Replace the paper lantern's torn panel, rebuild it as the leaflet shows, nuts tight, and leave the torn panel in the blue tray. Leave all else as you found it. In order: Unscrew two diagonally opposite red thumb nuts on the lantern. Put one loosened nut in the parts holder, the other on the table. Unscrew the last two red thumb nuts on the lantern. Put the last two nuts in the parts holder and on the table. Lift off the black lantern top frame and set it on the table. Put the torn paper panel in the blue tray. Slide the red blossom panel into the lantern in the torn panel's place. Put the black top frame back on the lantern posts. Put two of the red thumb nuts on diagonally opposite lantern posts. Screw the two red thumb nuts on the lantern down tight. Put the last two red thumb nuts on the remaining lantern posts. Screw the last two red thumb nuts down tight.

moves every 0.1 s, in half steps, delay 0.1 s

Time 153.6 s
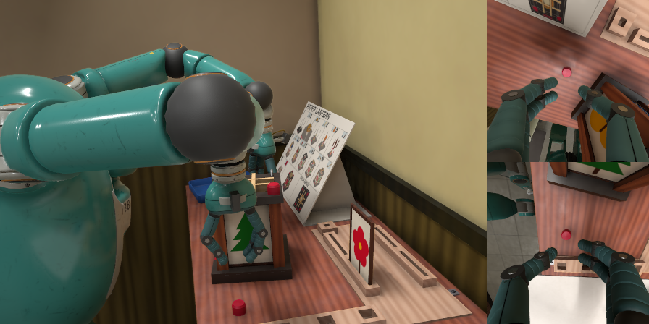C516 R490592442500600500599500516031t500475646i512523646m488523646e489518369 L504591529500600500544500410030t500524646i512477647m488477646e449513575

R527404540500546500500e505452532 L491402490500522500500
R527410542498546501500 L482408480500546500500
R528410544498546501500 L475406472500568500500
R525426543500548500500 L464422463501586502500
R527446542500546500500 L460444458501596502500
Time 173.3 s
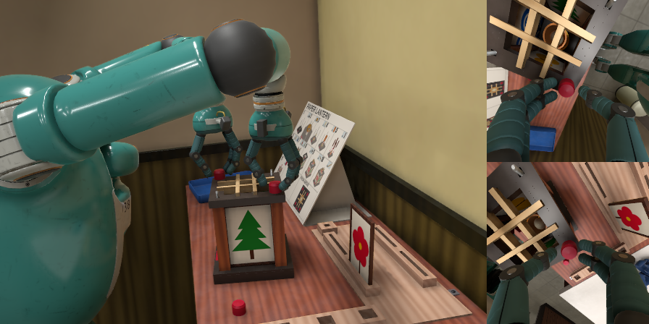C516 R509573473500600500577500436031t500476645i512523647m488523646e497508399 L477574502500600500402500479030t500524646i512477647m488477647e452511572

R502504501498618501500t500504500 L501504502500618500500t500495500i500505500m500505500
R502502501500600500500t500504500i500495500m500496500 L500502500500600500500t500495500i500505500m500505500
R500506500500576500500t500504500i500495500m500496500 L501506502501576502500t500495500i500505500m500505500
R500502500500542500500t500504500i500495500m500496500 L500502500500542500500t500495500i500505500m500501500
R500500500t500504500i500501500m500496500 L500500500500514500500t500495498i500504498m500504498
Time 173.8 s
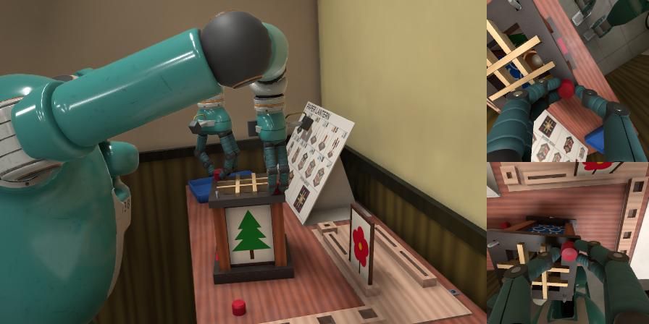C516 R509574473500600500508500400019t500481645i512517647m488518646e496506400 L477575503500600500416500555018t500518646i512483647m488483647e452515572

R500500500500502500500t500501500i500499500m500499500 L500500500500502500500t500485493i500511495m500511495
Rt500510496i500491497m500492497 Lt500476487i500518492m500519492
Rt500519491i500483493m500485494 Lt500481491i500515495m500515495
Li500514495
Rt500519492i500484494m500486495
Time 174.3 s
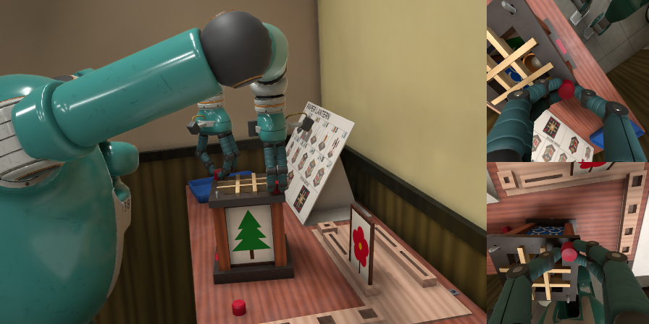C516 R509574473500600500507500400014t500484645i512515646m488515646e496506400 L477575503500600500417500555014t500516645i512484646m488485646e452515572

hold
Ri500485495 L499496498
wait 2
R498498501500472500500 L499496498500474500500t500477489i500517493m500517493
R498498501500440500500e502504499 L499496498500442500500t500475487i500519492m500519492e499486498
R498498501502412501500 L499496498500412500500t500474486i500520491m500520491
R498498499502392501500 L499496498500392500500
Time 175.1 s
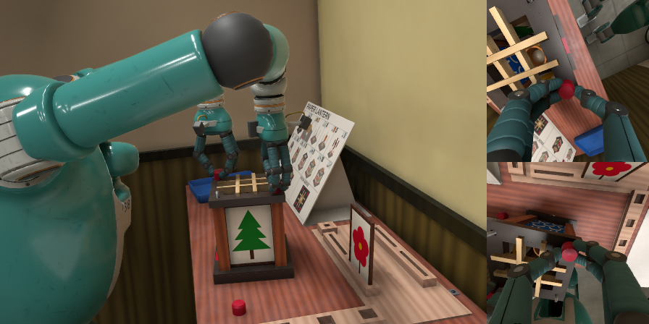C516 R509574473500600500545500411014t500484645i512515646m488516646e497507400 L477575502500600500402500520014t500516645i512485646m488485646e452513572

R498496499502382499500e503512495 L501496498500382500500e496478495
R496496499502378499500 L499496498500378500500
R498496499502378499500 L501494498500378500500
R498496499502380499500t500521489i500482492m500484493e503512495 L501496498498378501500e496480495
R498496499500378500500t500523488i500480491m500482492 L501496498498378501500
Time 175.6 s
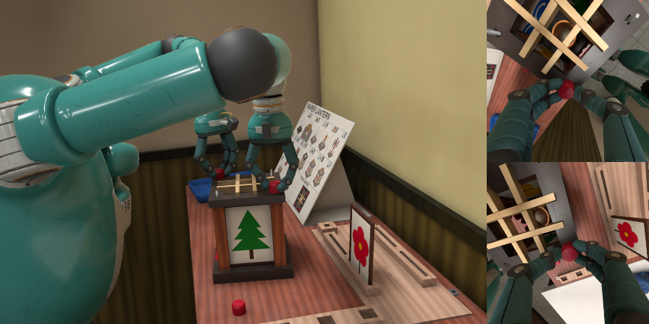C516 R509574472501600500600499500014t500484645i512515647m488516646e498511398 L477575502500600500438500421013t500516645i512485646m488485646e451508571

R498496499500378500500t500525486i500478490m500480491 L501494498500378500500
R499496498501378502500e501510498 L501494498500378500500e498478492
R499496498501378502500 L501494498500380500500
R499496498500378500500 L502494499500380500500
R499496498502378499500 L502496501500378500500e494478493
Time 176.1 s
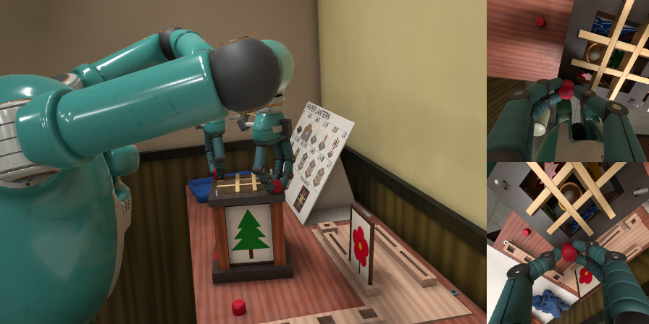C516 R509574472500600500543500590014t500485645i512515646m488515646e498515397 L478575502499600500543501410013t500515645i512485646m488485646e451503569

R501496498500378500500 L502496501499378498500
R501496498500380500500e502506501 L502496501499378498500
R500498500500378500500 L501496502500378500500e494476493
R501496502500378500500 L501494504500378500500
R503496503501378498500 L503494503501378498500
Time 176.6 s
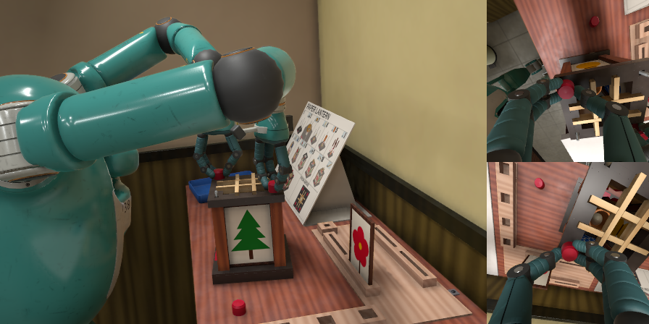C516 R509574471500600500438500579013t500485645i512515646m488515646e499518397 L478574502499600500600501500013t500515645i512485646m488485646e449497567

R502498501502378499500 L501496504501378498500e491472490
R501496502500378500500 L498494501500378500500
R499496502499378498500t500519491i500483493m500485494e502502506 L496494501500378500500t500480490i500515494m500515494
R499496502501378498500t500507497i500494498m500495498 L497496503500378500500t500493497i500505498m500505498e490472488
R499496502501382498500t500499500i500501500m500501500 L497496503500382500500t500501500i500499500m500499500
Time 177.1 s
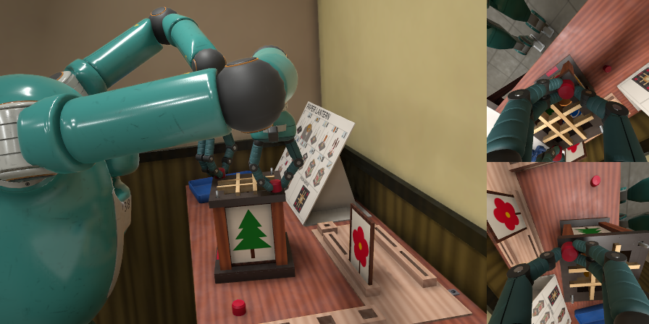C516 R510574472500600500402500479014t500484645i512515646m488515646e499520398 L478575503500600500543500590014t500516645i512485646m488485646e447491565

R498496501499400498500t500498500i500502500m500502500 L496496499500400500500t500502500i500498500m500498500
R500498500500430500500t500498500i500503500m500503500 L498498499500430500500t500503500i500497500m500497500
R499496498500486500500t500498500i500504500m500504500 L498498499500486500500t500503500i500496500m500496500
R499498496500542500500t500496499i500506500m500507500 L499498498500542500500t500504499i500495500m500494500
R499498496500584500500t500495499i500505500m500505500e499490498 L499498498500586500500t500504499i500496500
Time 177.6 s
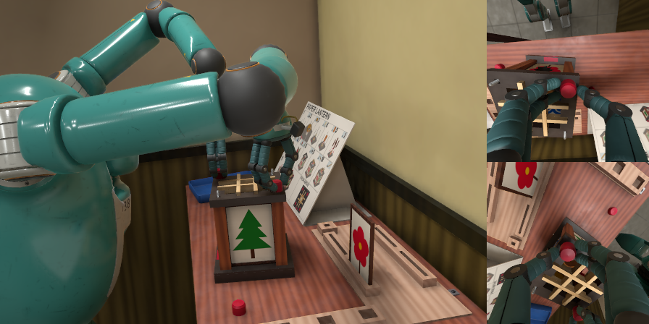C516 R510573472500600500416500445025t500478646i512520647m488521646e499521398 L478574503500600499508501600026t500523646i512480646m488480646e446489564

R499498498498610501500 L500496500500610500500t500503499i500497500
R500496500498620501500t500499500i500502500 L502496499500620500500t500501500e507520508
R498496501500620500500 L502498499502620499500
R498498499500620500500e497484497 L499498498500620500500
R499498496500622500500 L499498498500622500500
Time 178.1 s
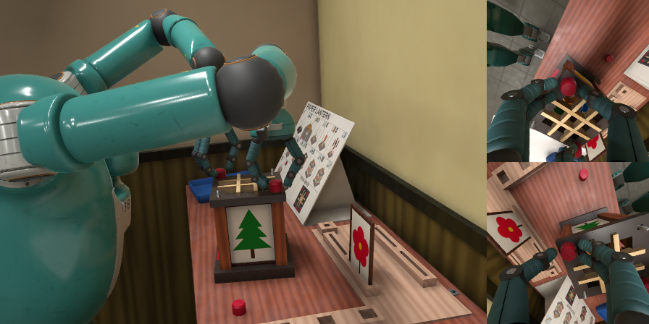C516 R510573472500600500411500546031t500475645i512523647m488524646e499519398 L478573502500600500591500541031t500525645i512477646m488477646e448495567

R499498498498622501500 L499498498500622500500
R498500499499622502500e498488499 L499502498500622500500e508520506
R498500501500622500500 L501500498500622500500
R498498499500622500500 L499498498500622500500
R498498501500622500500 L498498499500620500500
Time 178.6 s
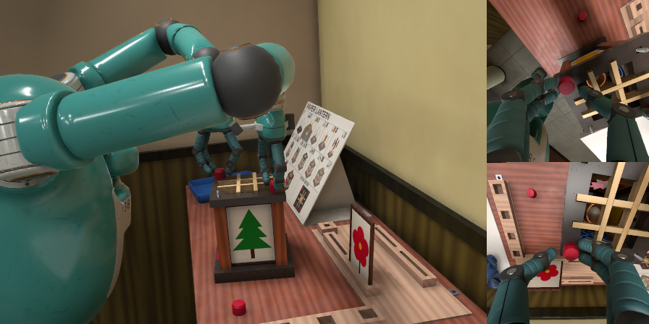C516 R509573472500600500504500600031t500475645i512523647m488524646e498515397 L478573502500600500576500435031t500525645i512477646m488477646e450501569

R498500501498620501500e496482501 L498500499500620500500e504516505
R498500501498622501500 L498500499500622500500
R498498501500622500500 L498500499500622500500
R498500501500622500500 L498502499500622500500
R501500502500622500500e497482503 L498500501500622500500e502514506
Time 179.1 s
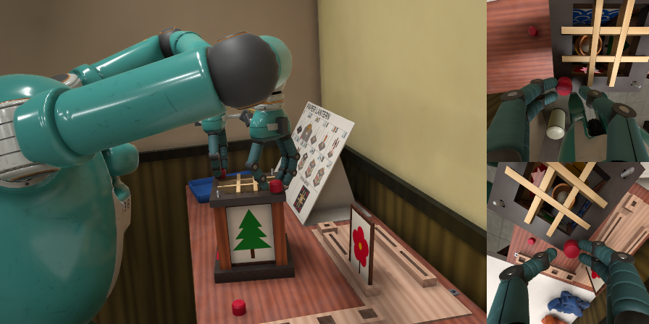C516 R509573472500600500591500541032t500475645i512524647m488524646e498512398 L478573502500600500475500403031t500525645i512476646m488477646e451507570

R501500502498622501500 L498500501500622500500
R501498502500622500500 L498498501500622500500
R499500502500622500500e497484503 L498500501500622500500
R501500502500622500500t500503501i500495500m500497501 L501502502500622500500t500497500i500504500m500499500e501514504
R502502501500620500500t500504501m500496501 L501504502500620500500t500496500
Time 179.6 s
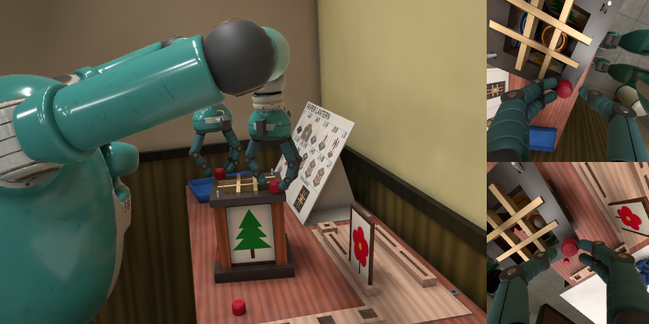C516 R509573473500600500576500435031t500476645i512523647m488524646e497507399 L477574502500600500402500480031t500524645i512477646m488476646e452511571

R502502501498616501500t500504500i500495500m500496500 L500502500500616500500t500496500i500504500
R500506500499600502500t500505500i500495500m500494500 L499504502501600502500t500496500i500504500
R502504499500576500500t500503500i500495500m500494500e496486501 L501502502500576500500t500496500i500504500
R502500499500542500500t500501500i500495500m500495500 L501502502500542500500t500496500i500504500
R502500499500516500500i500499500m500494500 Lt500496500i500504500
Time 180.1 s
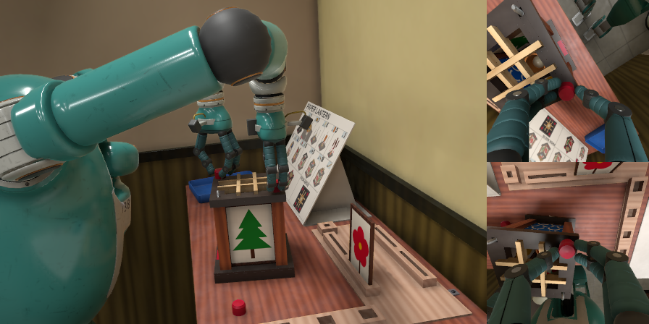C516 R509574473500600500508500400020t500479646i512516647m488516647e496504400 L477574502500600500417500555022t500518645i512483646m488476646e452515572

Rt500500499i500500499m500494499 L502500499t500502500i500504500
Rm500494499 Li500504500
Rm500494500 Lt500502500i500504500
Rt500509497i500494498m500496498 Li500505500
Rt500520492i500486495m500488494 Li500505500
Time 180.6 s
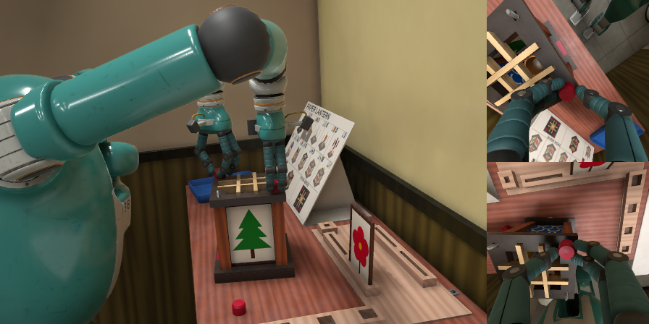C516 R509574473500600500507500400018t500478645i512516646m488511647e496504400 L477574502500600500417500556021t500520645i512488647m488476646e452515572

Rt500529487i500479492m500481490 Lt500493498i500505498m500505499
Rt500529486i500479491m500480490 Lt500487495i500509495m500510497
Rt500527486m500482491 Lt500487495i500509495m500510497
Ri500479491 Lt500488496i500509496
Lt500486495i500511496m500509498
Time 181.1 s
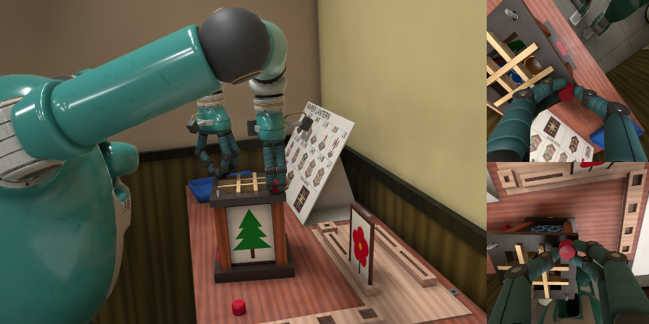C516 R509574473500600500507500400013t500482645i512515646m488508645e496505400 L477574502500600500417500556014t500516644i512490646m488480645e452515572

Lt500484493i500513495m500511497
Lt500483492i500514494m500512496
Lt500482492i500514494m500513496
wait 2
Lt500491496i500507497m500507498
Lt500501500i500500501m500501500
Lt500502500i500498500m500498500
Lt500502500i500497500m500497500
Lt500503500i500497499m500496500
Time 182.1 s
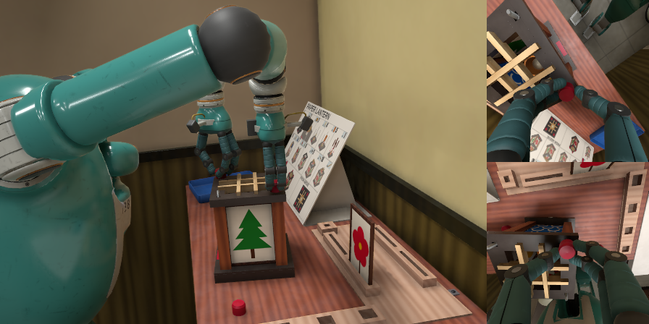C516 R509574473500600500507500400013t500482645i512515646m488508645e496505400 L477574502500600500417500556018t500519645i512488646m488478646e452515572

Rt500526487i500478490m500484492 Lt500508500i500488500m500492500
Lt500510501i500481500m500492501
Lt500507500i500484500m500496500
Lt500504500i500492500
Lm500501500
hold
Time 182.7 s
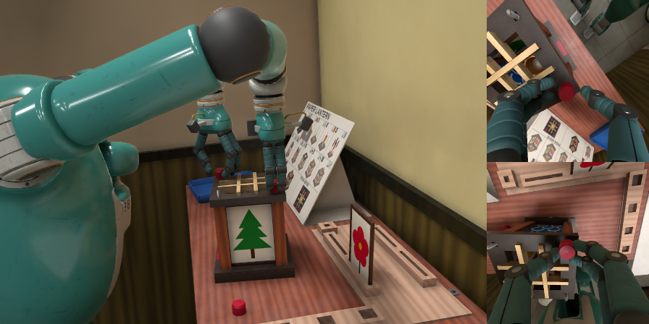C516 R509574473500600500507500400013t500482645i512515646m488508645e496505400 L477574502500600500417500556040t500529645i512471646m488472646e452515572

hold
hold
L502498499
L502496499
L500496500
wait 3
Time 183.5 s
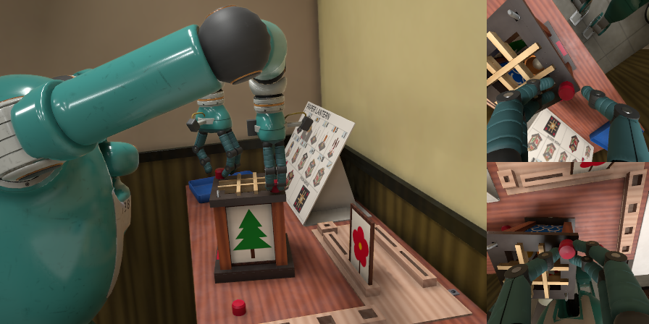C516 R509574473500600500507500400013t500482645i512515646m488508645e496505400 L477574503500600500417500556040t500529645i512471646m488472646e452515572

L503502503
L504504507
L504504505
L502502501
hold
hold
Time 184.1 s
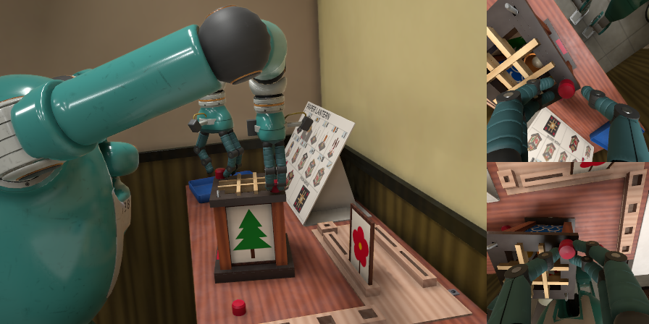C516 R509574473500600500507500400013t500482645i512515646m488508645e496505400 L478574504500600500417500556040t500529645i512472646m488472646e452515573

Lt500496500i500504500m500504500
hold
Ri500477489m500485493 Lt500496500i500504500m500504500
L500500500t500496500i500504500m500504500
Lt500496500i500504500m500504500
Lt500496500i500504500m500504500
Lt500496500i500504500m500504500
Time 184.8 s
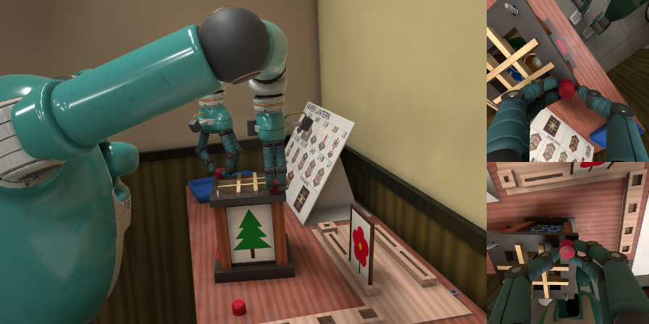C516 R509574473500600500507500400013t500482645i512514646m488509645e496505400 L478574504500600500417500556024t500521645i512479646m488480646e452515573

Lt500496500i500504500m500504500
Lt500496500i500504500m500504500
Lt500496500i500504500m500504500
Lt500501500i500499500m500499500
Lt500491497i500507498m500507498
Lt500480491i500515494m500515494
Lt500473486i500521491m500521491
hold
Lt500474486i500521491m500520491
Lt500475487i500520492
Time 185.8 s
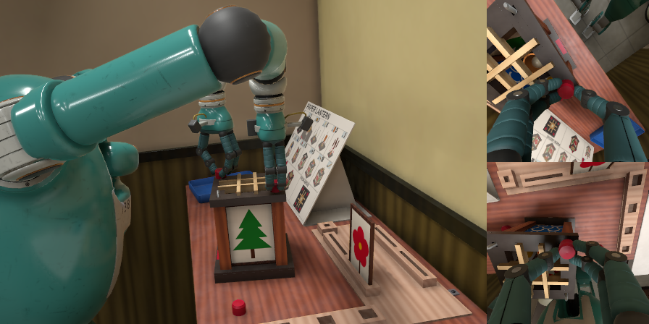C516 R509574473500600500507500400013t500482645i512514646m488508645e496505400 L478575504500600500417500556015t500516644i512484645m488484646e452516573

hold
hold
R501496498500472500500 L499498498500472500500e498490499
R501496498502440499500 L501498498500440500500
R501496498502412499500 L501498498500410500500
R501496498502392499500 L501498498500390500500e499482496
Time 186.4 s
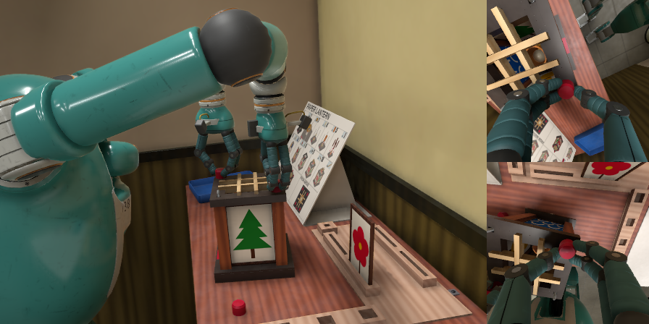C516 R509574473500600500544500410013t500482645i512515646m488508645e496506399 L478575503500600500402500520015t500516644i512484646m488484646e451514573

R504496499502380499500t500521491i500480491m500490496 L501496498500380500500
R504496499502378499500t500520492i500481492m500491497e503512497 L501496498500378500500
R502494501502380499500t500522490i500479490m500489495 L501496498500380500500
R502494501500378500500t500520491i500481491m500490496 L501496498500378500500e498478494
R501496502501378502500t500523490i500479490m500488495 L501498498500380500500
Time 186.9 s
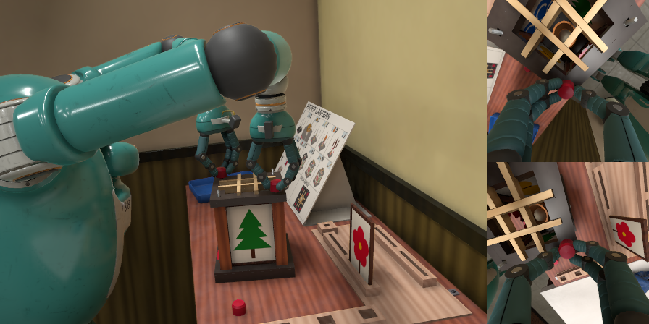C516 R510574472501600500600499499013t500481645i512515646m488509646e498511399 L478574503500600500438500421014t500516644i512484646m488484646e451509571

R501494502502378501500t500525488i500477489m500486494e502512499 L500500500500378500500
R501498502502380499500t500526487i500476488m500485493 L501498502500378500500
R501498504502378499500 L502498501500378500500
R499504502500376500500i500475488e506514505 L502502501500378500500e498480494
R499500502500378500500 L502500501500378500500
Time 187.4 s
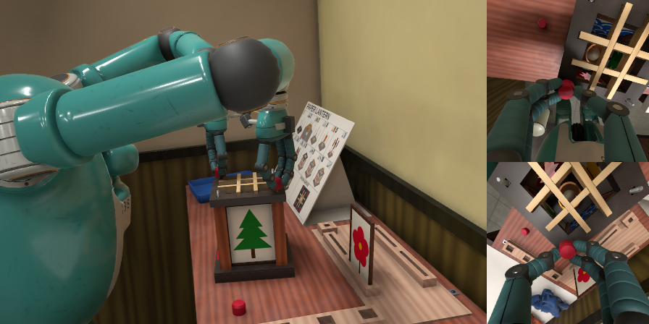C516 R511573473500600500544500590012t500482645i512515646m488509646e498514399 L479574503500600500544500410014t500515644i512484646m488484646e450504570

R497500503499378498500 L501498502500378500500
R497498503502378499500e501510502 L501498502500380500500e494476493
R497500503502378499500 L501498502500380500500
R496500501500378500500 L501498502500378500500
R496500501500380500500e503508503 L501500502500378500500
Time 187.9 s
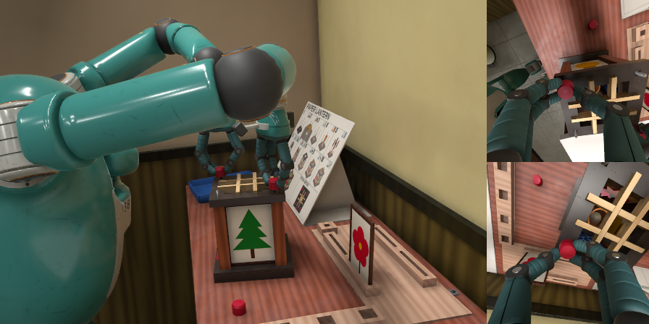C516 R510573474500600500438500578012t500482645i512515646m488509646e499518399 L479574503500600500600500501014t500515644i512484646m488484646e448498569

R496500501500380500500 L500500500500378500500e493472490
R498498501502378499500 L498498501500378500500
R498498499502378499500 L498496501500378500500
R498500499500380500500 L498500501500380500500
R498496499502382499500e502504499 L500498500500382500500
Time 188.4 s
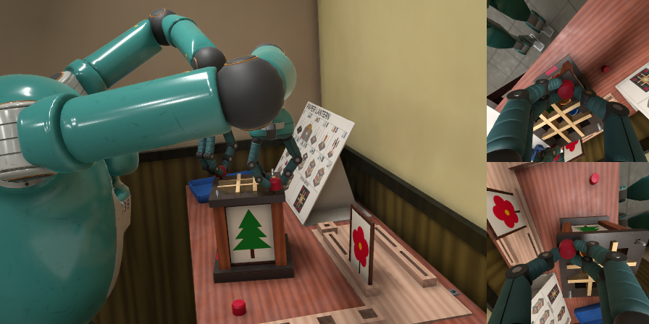C516 R509573474500600500402500479012t500482645i512515646m488509646e499521400 L479574504500600500543500590014t500515644i512484646m488484646e447492566

R499494498501400498500 L498494501500398500500
R499494498501426498500 L500492500500424500500e491476490
R499496498500458500500 L500494500500458500500
R500498500t500519492i500478490m500490496 L500500500500486500500
R500500500500498500500t500517493i500480491m500492497 L501502502
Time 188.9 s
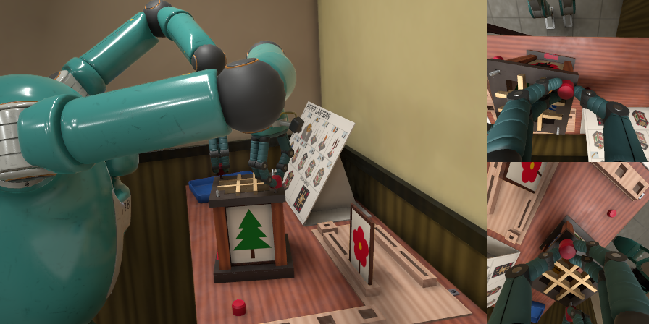C516 R509572473500600500429500429013t500482645i512515646m488509646e499521399 L478573503500600500486500599014t500515644i512484646m488484646e445488564

hold
hold
hold
R501492502500510500500 L500490500500508500500
R500480500500524500500 L501480502500520500500
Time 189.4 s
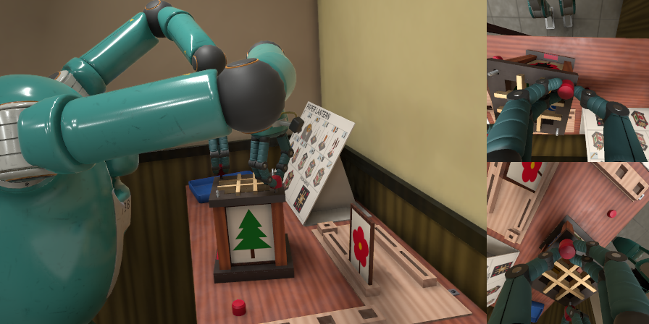C516 R509571473500600500427500431013t500482645i512515646m488509646e499520399 L478572504500600500489500599014t500515644i512484646m488484646e445488565

R498468492498544501500 L504468507500540500500
R496464480498560501500 L509462516500556500500
R494482458500570500500 L523476535500564500500
R489508434500574500500e486492433 L537494556500566500500
R484542411499576502500e480504410 L549520575500568500500
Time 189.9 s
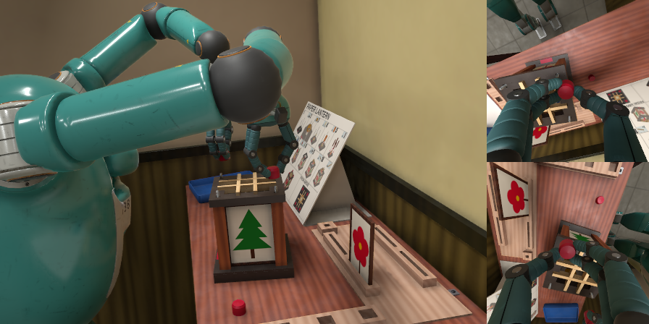C516 R507566465501600500402501479013t500482645i512515646m488509646e497516391 L483565511500600499537501593014t500515644i512484646m488484646e442491571

R480566397499576502500t500520491i500478489m500489495e470516398 L558542589502570499500
R482584403500576500500t500523489i500476488m500487494 L562568596502570499500
R484592419500576500500t500517493i500480491m500491497 L562586596502570499500
R488598447499576502500m500492497 L556600592500570500500
R493596471499574502500 L551598579500570500500
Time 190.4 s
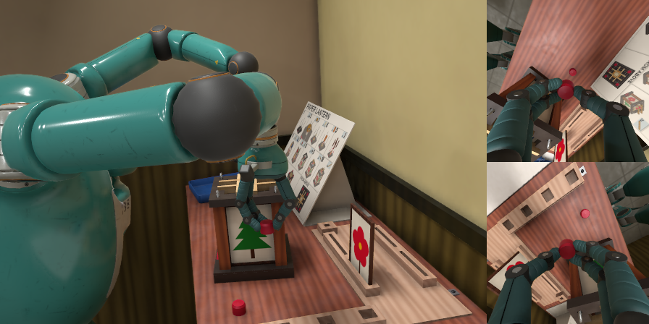C516 R503589442500600500412500548013t500482645i512515646m488509646e490524369 L499584536499600499585501552014t500515644i512484646m488484646e443507579

R497594488500574500500 L536598558502570499500e514556506
R499596496500576500500 L523598537501570498500e516552499
R500590500498574501500t500519492i500479490m500490496 L511596516499570498500
R498582501498568501500t500517493i500480491m500491497 L504594505500568500500
R498566501500552500500 L500582500500560500500
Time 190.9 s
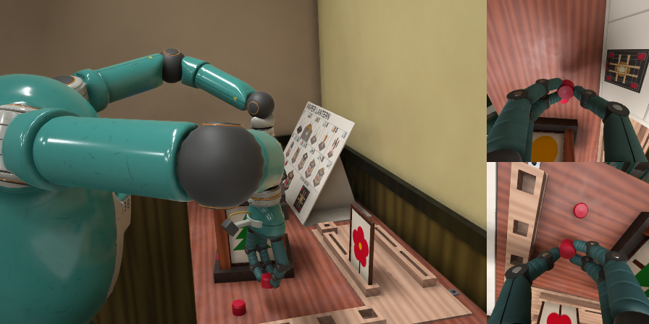C516 R503613441500600499461500592013t500482645i512515646m488509646e491537370 L505610545499600500600501491014t500515644i512484646m488484646e447522580

R500548500502536499500 L499564498499550498500
R500530500500518500500m500491496 L499544498499530498500
R500520500t500513495i500485493m500493497 L499532498500514500500t500481492i500516494m500516494
R500510500t500505498i500495498m500498499e503498503 L500518500t500494497i500506498m500506498
Rt500499500i500501500m500501500 L500508500t500501500i500499500m500499500
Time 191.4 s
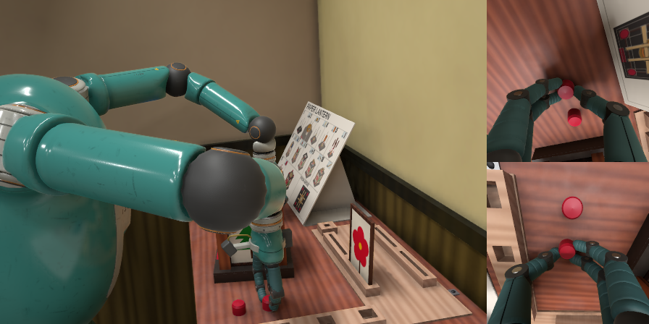C516 R503622441500600500477500597014t500481645i512515646m488509646e491541370 L505622545499600500594500466015t500516644i512484646m488484646e449530579

Rt500498500i500502500m500502500 Lt500502500i500498500m500498500
R500500500t500497500i500503500m500503500 Lt500502500i500497500m500497500
Rt500497500i500504500m500505500
Rt500497500
Rt500499500m500507500 L500500500
